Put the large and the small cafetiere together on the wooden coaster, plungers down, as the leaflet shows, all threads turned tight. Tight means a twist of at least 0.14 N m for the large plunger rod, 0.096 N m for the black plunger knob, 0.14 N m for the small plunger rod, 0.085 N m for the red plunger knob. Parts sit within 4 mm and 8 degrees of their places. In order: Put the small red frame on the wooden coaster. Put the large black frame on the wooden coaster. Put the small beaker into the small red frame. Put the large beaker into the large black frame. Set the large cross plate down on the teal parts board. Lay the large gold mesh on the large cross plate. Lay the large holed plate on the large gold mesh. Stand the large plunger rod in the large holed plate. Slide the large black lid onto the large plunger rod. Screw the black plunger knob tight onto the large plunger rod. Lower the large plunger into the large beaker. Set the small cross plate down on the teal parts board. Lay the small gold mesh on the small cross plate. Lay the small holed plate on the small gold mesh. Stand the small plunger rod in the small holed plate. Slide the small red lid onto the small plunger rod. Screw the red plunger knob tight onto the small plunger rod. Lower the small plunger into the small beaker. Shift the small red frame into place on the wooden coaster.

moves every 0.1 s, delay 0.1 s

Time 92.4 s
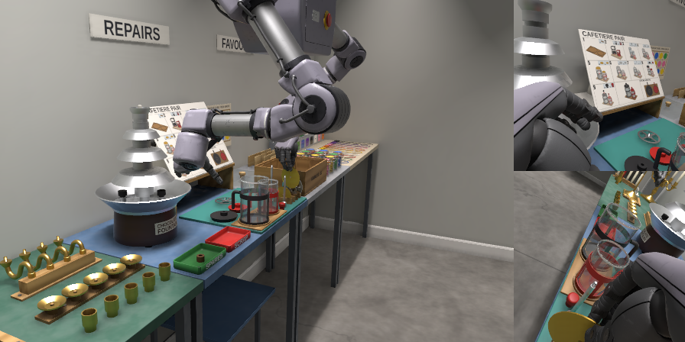C513 R533586652512599491438500421000t515542624i521554625m505552625r488541558l473538553e584477651 L463565537538568563568525431096t515511623i526397625m505396625r484396622l460399604e529514456

R497479481487522479500
R494480481487523479500
R490482482488524480500r500501500l500501499
R486484483489524481500
R482486484489525482500
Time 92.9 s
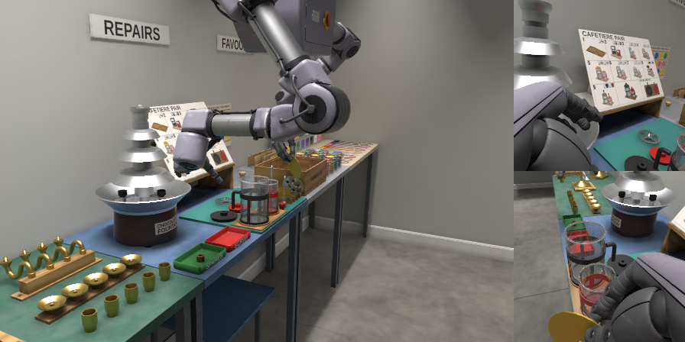C513 R532575641536583457413514452000t515542624i521554625m505552625r488542556l472539551e581469657 L463565538538568563568525431096t515511623i526397625m505396625r484396622l460399604e529514456

R477489488489525483500
R474492492489526485500
R470494496490528486500
R467497501490528487500
R464501507490528488500
